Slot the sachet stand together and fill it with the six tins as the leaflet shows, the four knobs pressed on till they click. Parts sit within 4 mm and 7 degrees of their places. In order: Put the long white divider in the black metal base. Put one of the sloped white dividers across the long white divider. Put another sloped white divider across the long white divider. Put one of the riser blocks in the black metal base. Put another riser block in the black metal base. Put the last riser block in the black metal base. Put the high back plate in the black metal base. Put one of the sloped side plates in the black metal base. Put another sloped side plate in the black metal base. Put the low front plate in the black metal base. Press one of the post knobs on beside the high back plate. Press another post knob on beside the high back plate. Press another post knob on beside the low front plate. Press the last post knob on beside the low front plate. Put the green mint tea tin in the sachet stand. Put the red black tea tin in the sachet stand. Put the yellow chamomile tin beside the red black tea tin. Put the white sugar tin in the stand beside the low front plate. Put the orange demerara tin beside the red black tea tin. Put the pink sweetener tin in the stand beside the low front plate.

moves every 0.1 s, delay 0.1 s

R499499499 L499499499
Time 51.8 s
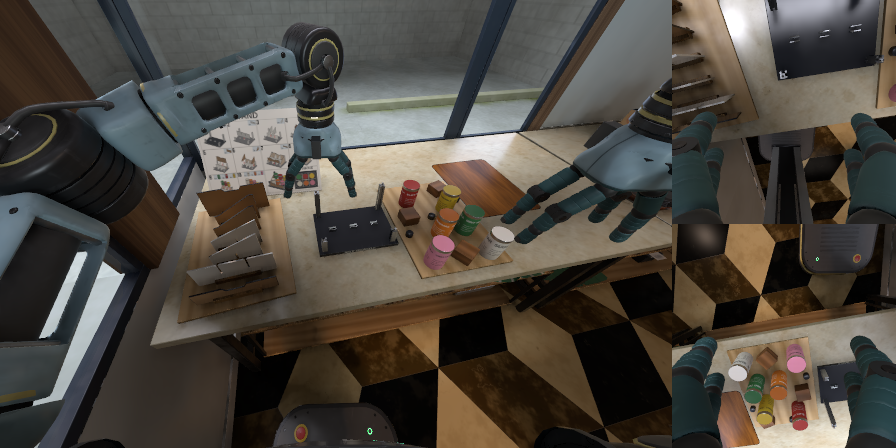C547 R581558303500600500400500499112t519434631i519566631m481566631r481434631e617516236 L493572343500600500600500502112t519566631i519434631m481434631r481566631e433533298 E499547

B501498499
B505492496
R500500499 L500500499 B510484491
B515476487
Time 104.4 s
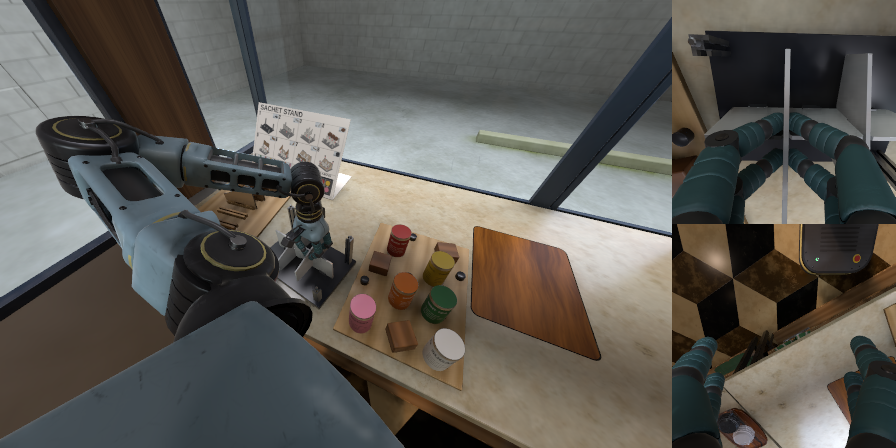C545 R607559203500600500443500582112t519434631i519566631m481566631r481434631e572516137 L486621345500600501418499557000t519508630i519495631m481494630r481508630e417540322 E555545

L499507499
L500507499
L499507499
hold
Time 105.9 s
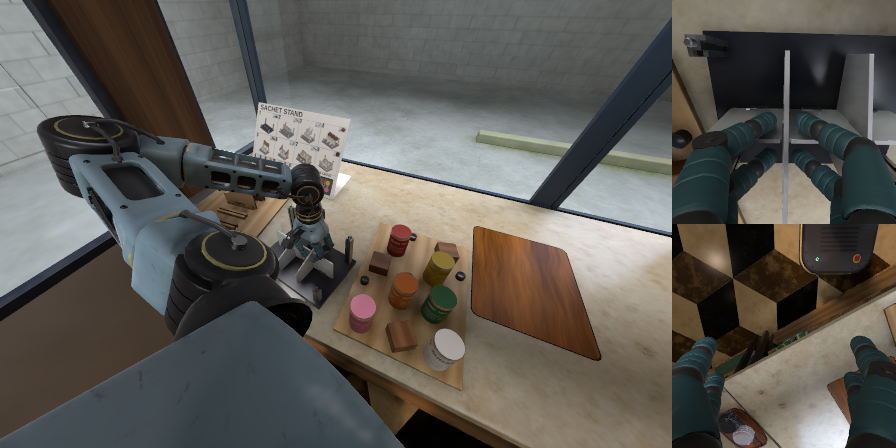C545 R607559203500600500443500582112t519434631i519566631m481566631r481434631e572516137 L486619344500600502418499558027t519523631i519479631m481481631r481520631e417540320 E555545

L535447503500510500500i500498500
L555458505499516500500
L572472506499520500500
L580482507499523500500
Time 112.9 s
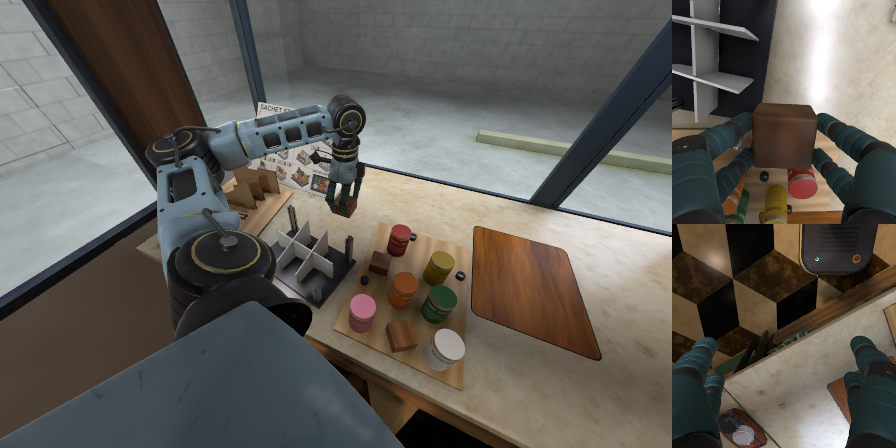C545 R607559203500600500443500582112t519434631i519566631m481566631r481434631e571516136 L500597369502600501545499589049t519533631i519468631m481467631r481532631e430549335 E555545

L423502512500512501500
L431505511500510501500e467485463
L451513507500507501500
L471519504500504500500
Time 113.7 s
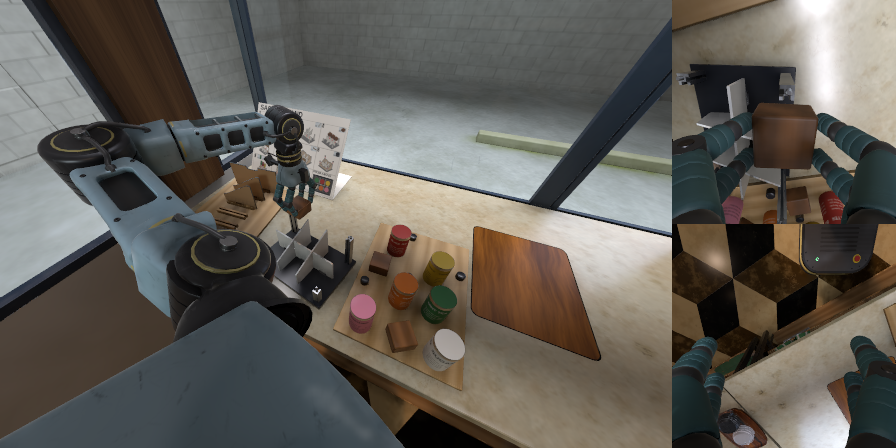C545 R607559203500600500443500582112t519434631i519566631m481566631r481434631e572516136 L473603373502600500557499582049t519533631i519468631m481467631r481532631e417543321 E555545

hold
hold
hold
L500499499
L501499499
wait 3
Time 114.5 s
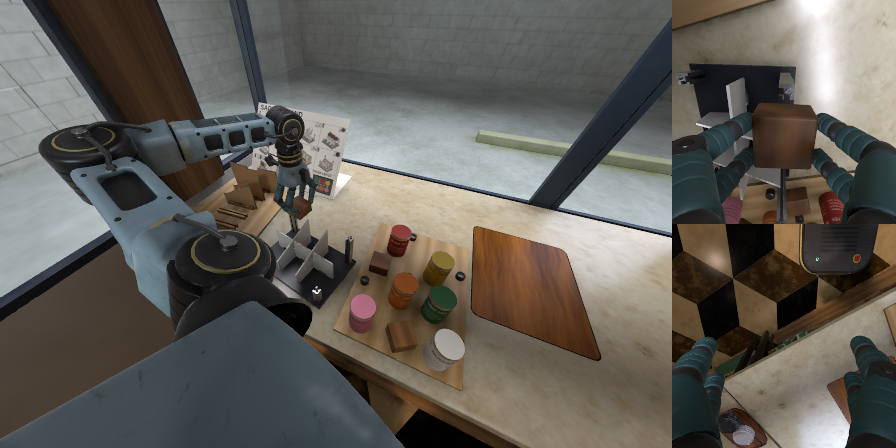C545 R607559203500600500443500582112t519434631i519566631m481566631r481434631e572516137 L474604373502600500557499582049t519533631i519468631m481467631r481532631e417543322 E555545

L500511499500499501500
L500524499
L500536499500499501500
L500542499
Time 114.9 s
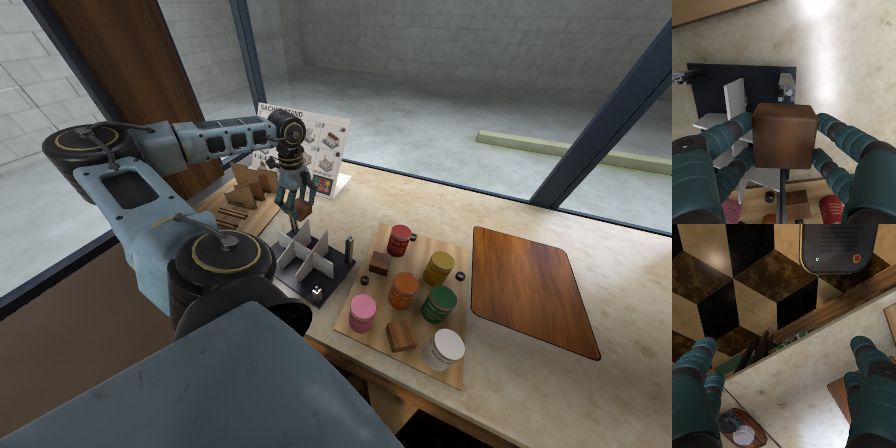C545 R607559203500600500443500582112t519434631i519566631m481566631r481434631e572516137 L474608373501600500556500583049t519533631i519468631m481467631r481532631e418543323 E555545

L500545499
L499546499
L499542498
L499534498
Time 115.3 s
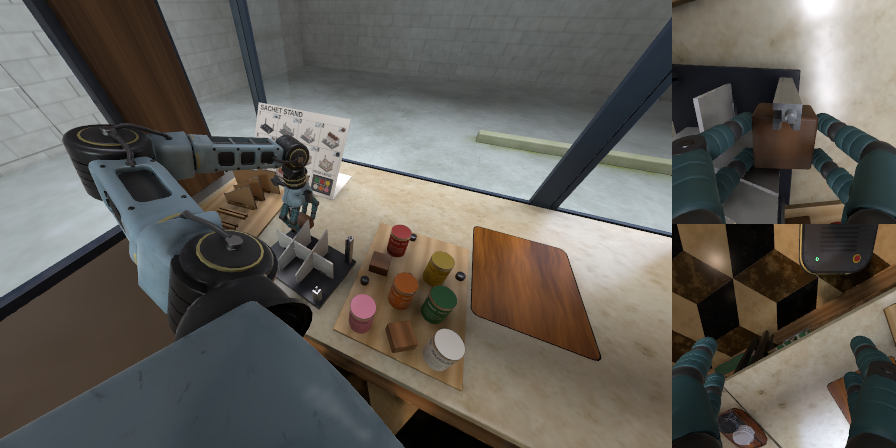C545 R607559203500600500443500582112t519434631i519566631m481566631r481434631e572516136 L474624373500600499556501583049t519533631i519468631m481467631r481532631e420544326 E555545

L499522498
hold
hold
hold
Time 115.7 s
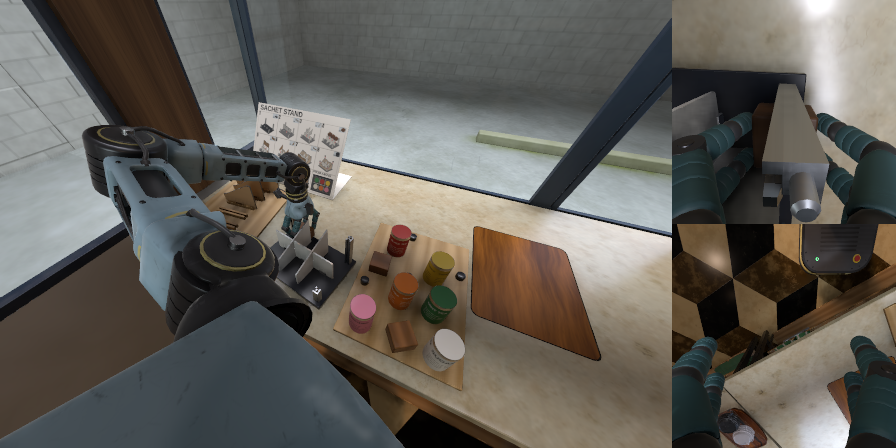C545 R607559203500600500443500582112t519434631i519566631m481566631r481434631e572516137 L474631373500600500556500583049t519533631i519468631m481467631r481532631e421545327 E555545

hold
Lt500492499i501512498m501513498r501489498
Lt500497500i500504500m500504500r500496500
Lt500501500i500499500m500499500r500501500
Lt500503500i500497500m500497500r500503500
Lt500505500i500495500m500495500r500505500
Lt500517500i500482500m500483500r500518500
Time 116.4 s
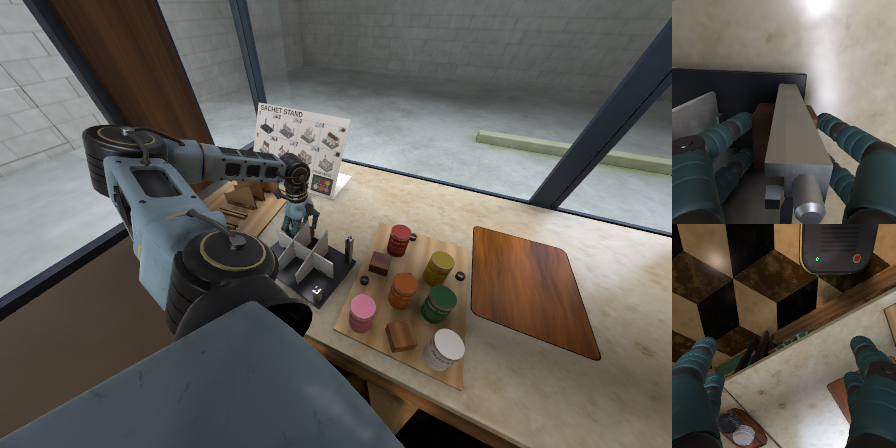C545 R607559203500600500443500582112t519434631i519566631m481566631r481434631e572516137 L474631373500600500556500583055t519536631i519465631m481464631r481535631e421545327 E555545

Lt500522500i500477500m500478500r500524500
Lr500519500
hold
Lt500502500
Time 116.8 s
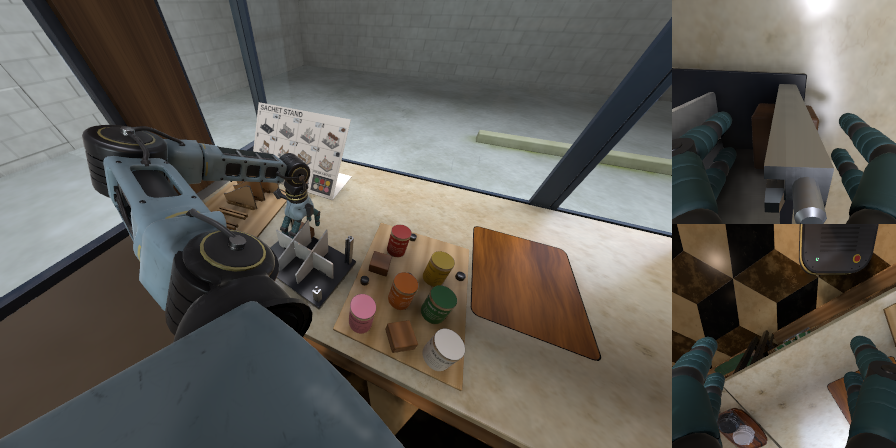C545 R607559203500600500443500582112t519434631i519566631m481566631r481434631e572516137 L474631373500600500556500583097t519558631i519444631m481444631r481556632e421545327 E555545

L500497500
L502487502501502500500
L504477506503504499500e495502495
L510475514508504495500e494502494
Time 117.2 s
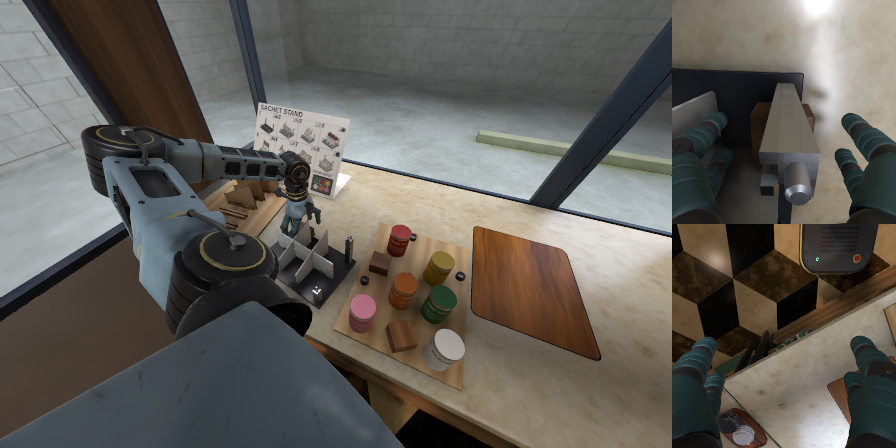C545 R607559203500600500443500582112t519434631i519566631m481566631r481434631e572516136 L475628374501600501557499582099t519558631i519443631m481442631r481557631e421545327 E555545

L517479523513502491500
L521484529517501488500
L523487532519500486500
L523491532520500486500
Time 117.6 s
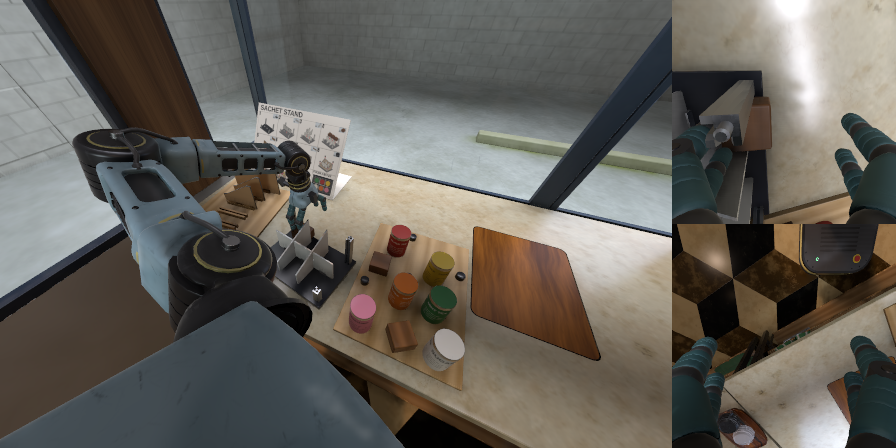C545 R607559203500600500443500582112t519434631i519566631m481566631r481434631e572516137 L481622383512598517558479579099t519558631i519443631m481442631r481557631e420546326 E555545

L521496529519500486500
L513504516
L503511502
L494512491501500499500
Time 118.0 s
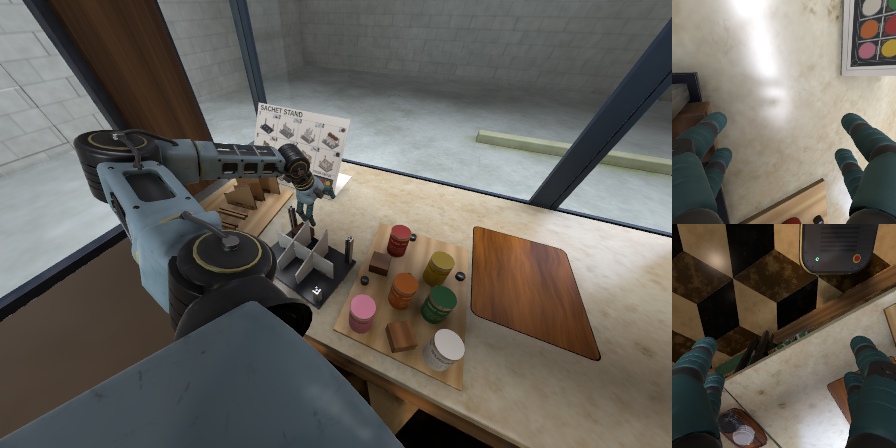C545 R607559203500600500443500582112t519434631i519566631m481566631r481434631e572516136 L487623391523592532554460574099t519558631i519442631m481442631r481557631e420546326 E555545

L489508485499500501500
L487504482497500502500
L487502482497500502500
L491501487497500502500
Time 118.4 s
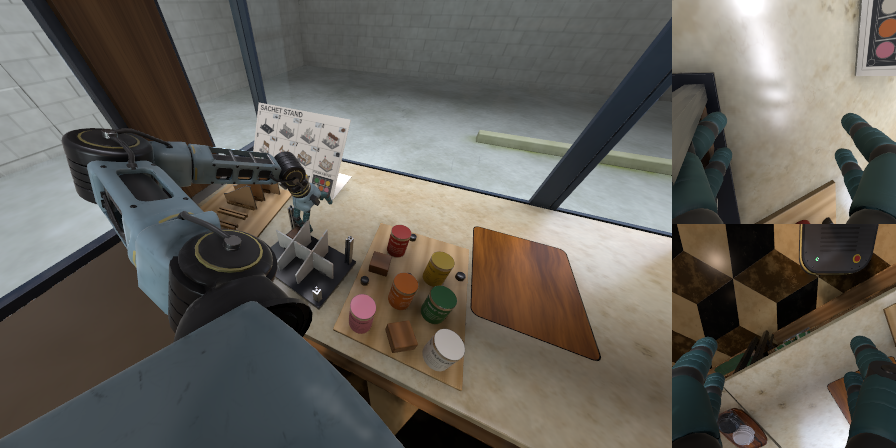C545 R607559203500600500443500582112t519434631i519566631m481566631r481434631e572516137 L483625386522593530555463575099t519558631i519443631m481442631r481557631e418544323 E555545

hold
hold
hold
hold
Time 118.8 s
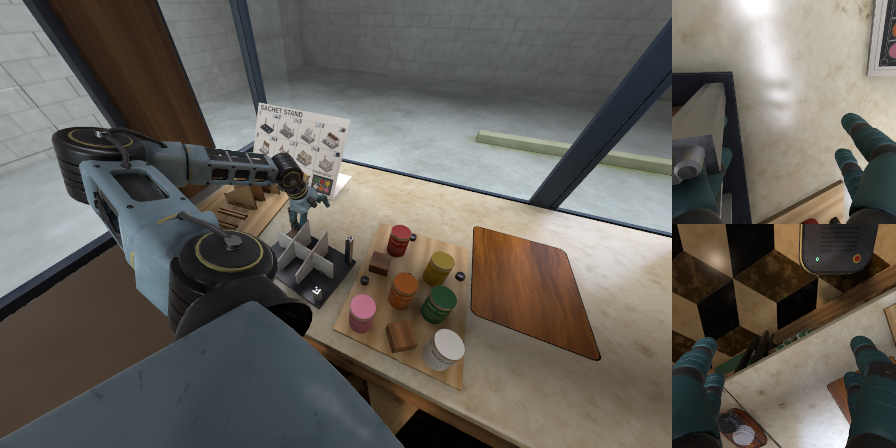C545 R607559203500600500443500582112t519434631i519566631m481566631r481434631e572516136 L482625384521593529555464576099t519558631i519442631m481442631r481557631e417544322 E555545

L501487503t500494500i500506500m500505500r500495500
L503472505498500501500t500488500i500512500m500512500r500489500
L504452504496501503500t500488500i500512500r500489500e499502499
L506439498493503505500t500488500i500512500m500511500r500489500e500504501
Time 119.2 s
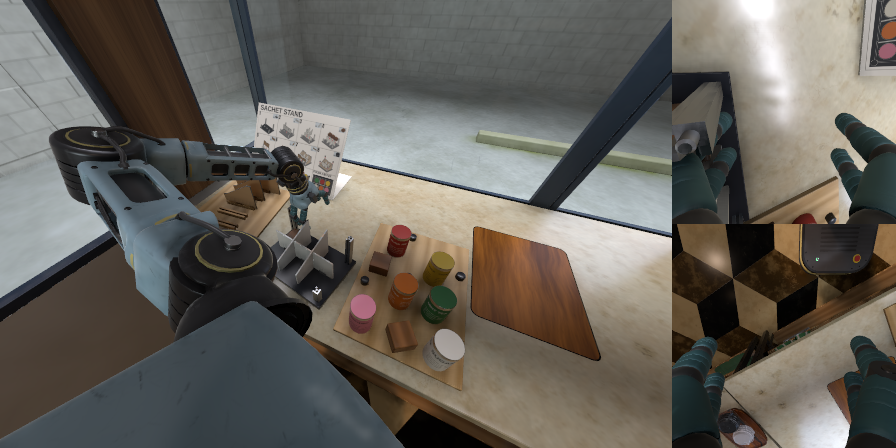C545 R607559203500600500443500582112t519434631i519566631m481566631r481434631e572516136 L483618385520594527556467576080t519547631i519451631m481451631r481549631e417544322 E555545

L519439484492514507500t500495500i500505500m500504500r500491500
L535447469492527508500t500496500i500505500m500504500r500496500
L550462458493538508500t500498500i500503500m500504500r500496500
L560475451493545509500i500503500m500504500
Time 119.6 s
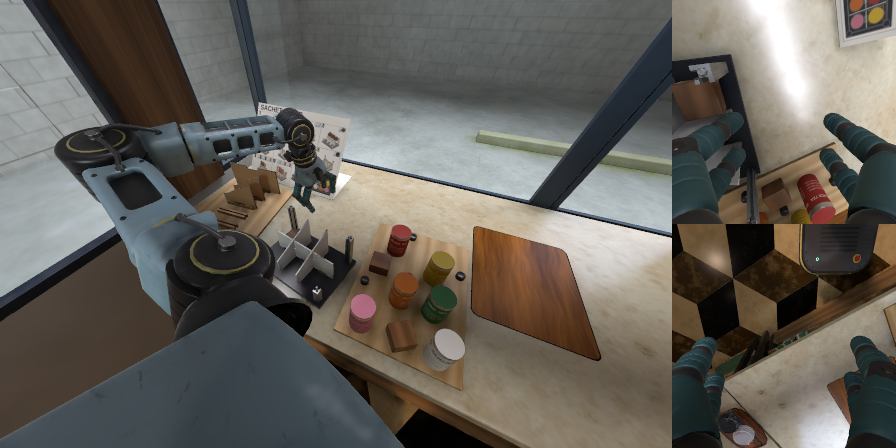C545 R607559203500600500443500582112t519434631i519566631m481566631r481434631e572516137 L492600377516597515575478562067t519541631i519458631m481457631r481542631e420545326 E555545

L564488448494549509500t500497500i500505500m500504500r500495500
L566498446495550509500t500499500i500501500m500502500r500499500
L566509446497550509500
L564517447499548509500t500501500
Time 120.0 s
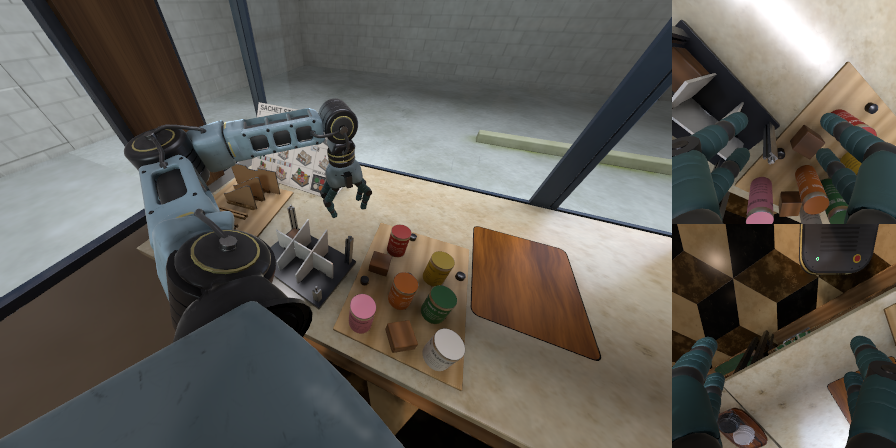C545 R607559203500600500443500582112t519434631i519566631m481566631r481434631e572516137 L514598360510600502599490513062t519539631i519461631m481460631r481539631e435552339 E555545

L558525451500544508500
L550530457500538506500
L534532470500526504500e540517511
L519530483500515502500e522510505
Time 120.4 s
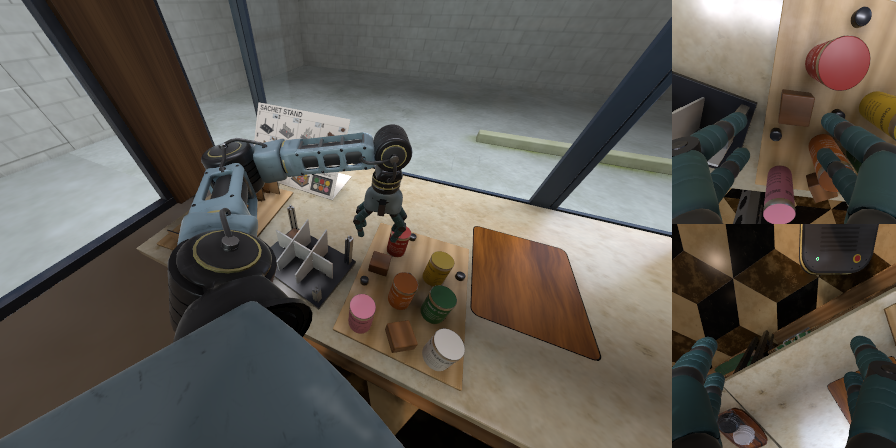C545 R607559203500600500443500582112t519434631i519566631m481566631r481434631e571516136 L531607345501600499595499468063t519540631i519460631m481460631r481540631e454561347 E555545

L507521493e509506501
L501511497
hold
hold
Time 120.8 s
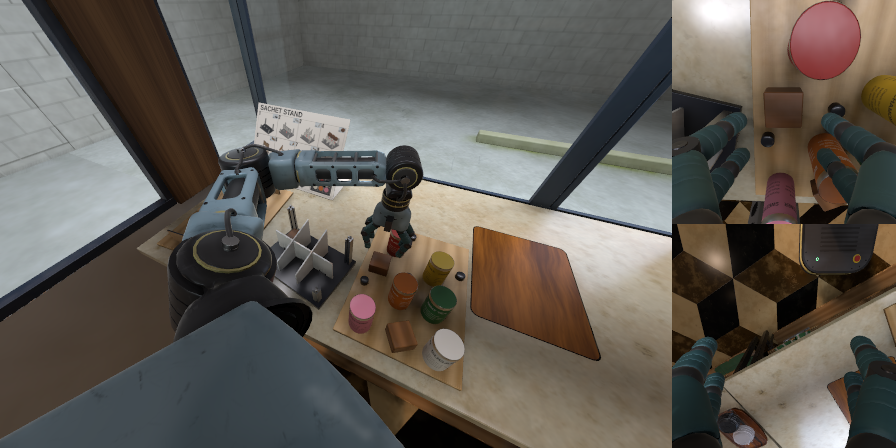C545 R607559203500600500443500582112t519434631i519566631m481566631r481434631e571517136 L533613344500600499593500463063t519540631i519460631m481460631r481540631e456563347 E555545

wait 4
L499500500
hold
hold
L499511500
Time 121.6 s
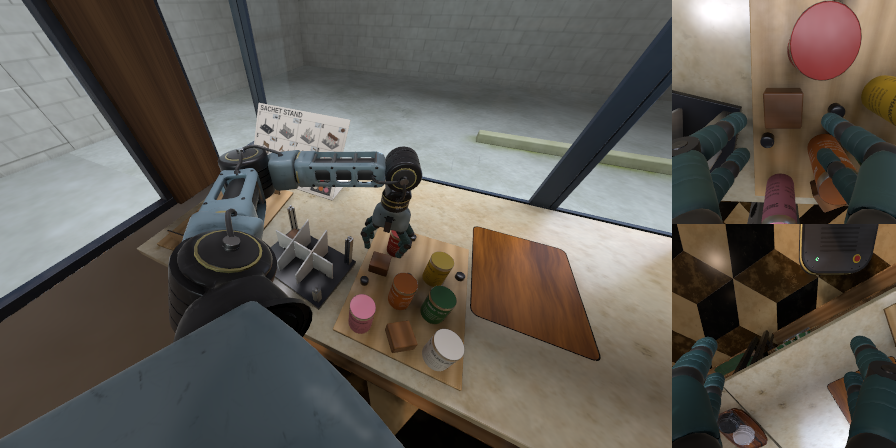C545 R607559203500600500443500582112t519434631i519566631m481566631r481434631e571517136 L533613344500600499593500463063t519540631i519460631m481460631r481540631e456563347 E555545

L498523500501500500500
L498536500
L499542500501500499500
L499540500
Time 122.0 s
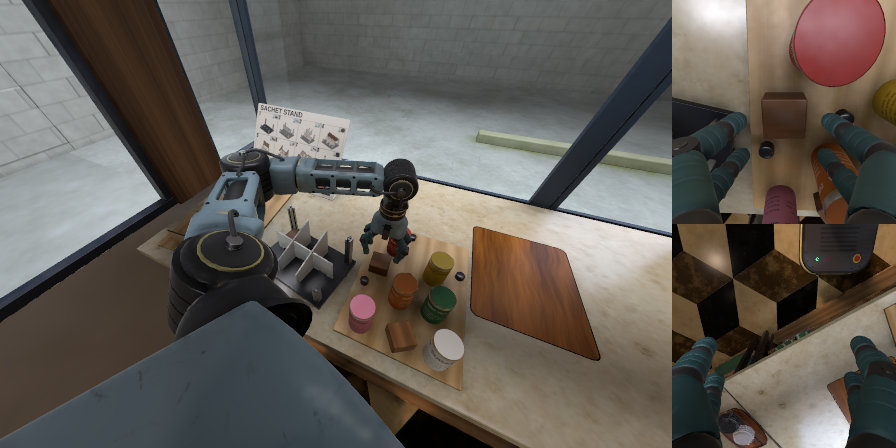C545 R607559203500600500443500582112t519434631i519566631m481566631r481434631e571517136 L532623344500600500593500463064t519540631i519460631m481460631r481540631e456565346 E555545

L499533500
L498521500
L499510499
hold
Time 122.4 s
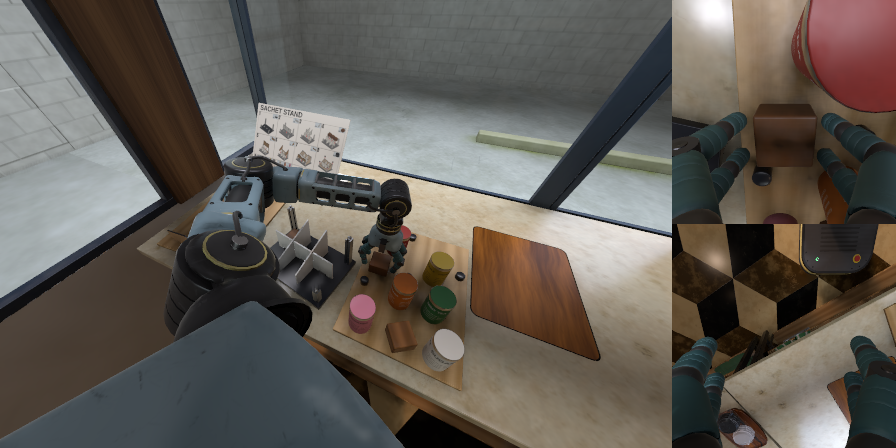C545 R607559203500600500443500582112t519434631i519566631m481566631r481434631e571517136 L532632344500600500593500463064t519540631i519460631m481460631r481540631e456568346 E555545

hold
hold
Lt500494500i500506500m500506500r500495500
Lt500499500i500502500m500502500r500498500
Lt500495499i500508499m500508499r500492499
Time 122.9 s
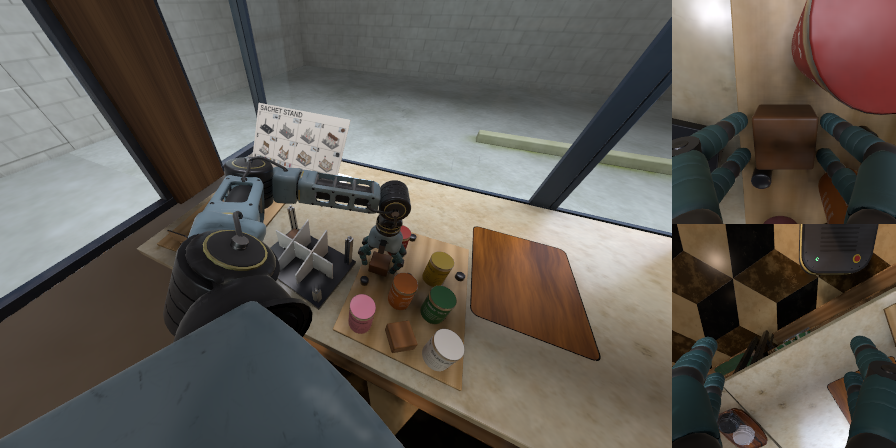C545 R607559203500600500443500582112t519434631i519566631m481566631r481434631e571517136 L532632344501600500593499463058t519537631i519463631m481462631r481537632e456568346 E555545

Lt500495500i500505500m500505500r500495500
Li500505500m500505500r500495500
Lt500495500i500500501m500505500r500499500
Lt500497499i500506499m500506499r500494499
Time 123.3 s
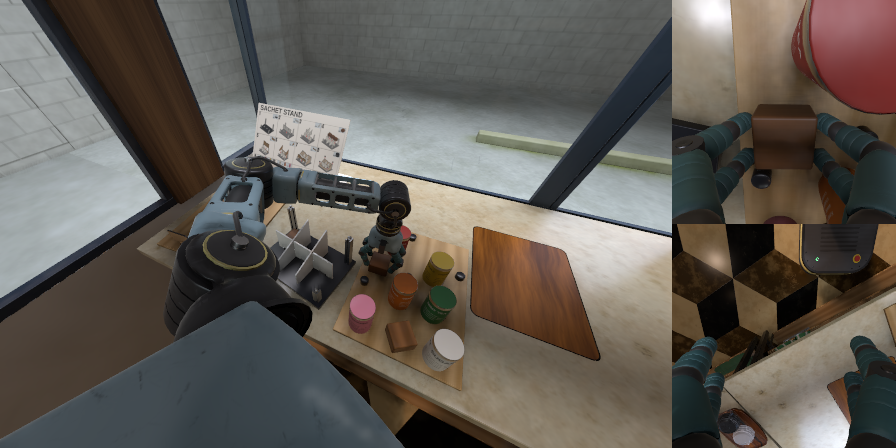C545 R607559203500600500443500582112t519434631i519566631m481566631r481434631e571517136 L532632344501600500593499463051t519534631i519466631m481466631r481534631e456568346 E555545

Lt500493499i500514498m500513498r500487498
Lt500490498i500520496m500518496r500482496
Lt500489498i500518496
hold
hold
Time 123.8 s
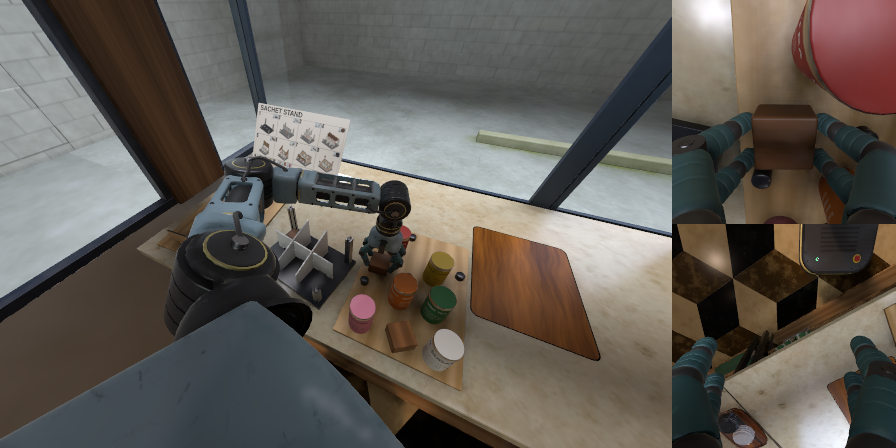C545 R607559203500600500443500582112t519434631i519566631m481566631r481434631e571517136 L532632344501600500593499463049t519533631i519468631m481468631r481533631e456568346 E555545

L499485500
L499469500
L497447501500498500500
L493433502500494500500
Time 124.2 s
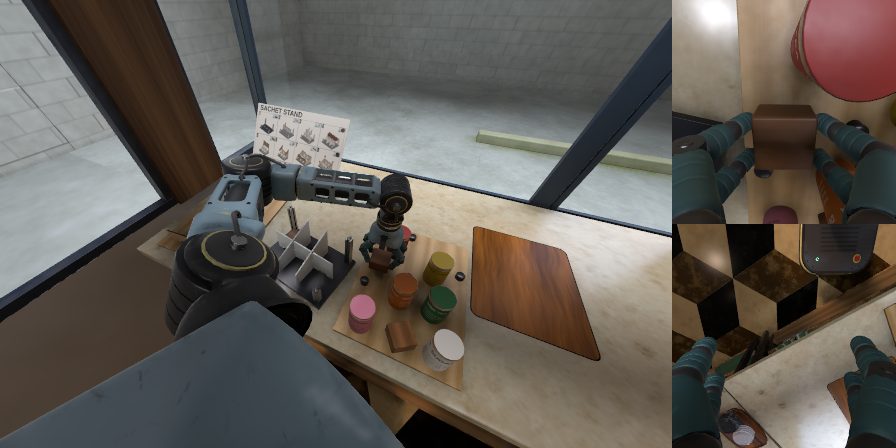C545 R607559203500600500443500582112t519434631i519566631m481566631r481434631e571517136 L532624344501600500593499463049t519533631i519468631m481468631r481533631e455565346 E555545

L479427508500483500500
L464430514500471501500
L448444521500459501500
L438460525499450500500
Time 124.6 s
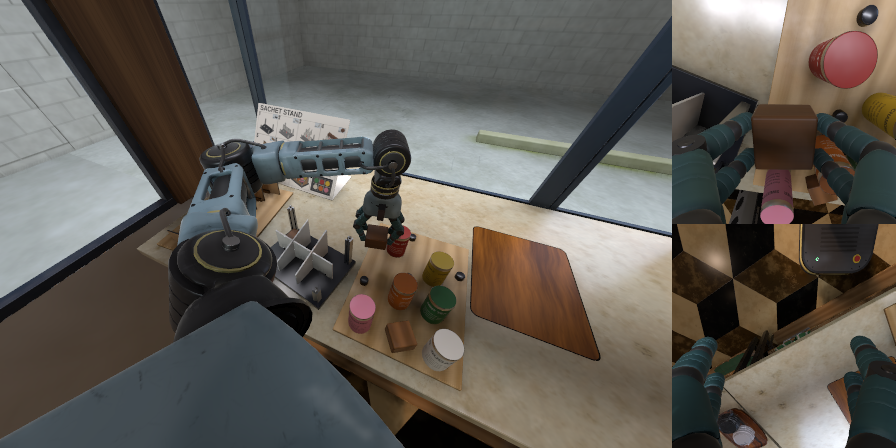C545 R607559203500600500443500582112t519434631i519566631m481566631r481434631e571517136 L522601348501600501600499490048t519533631i519468631m481468631r481533631e446557344 E555545

L433478527499445500500
L432492528499443500500e446478466
L434504527500445501500e452482464
L439512524500450501500
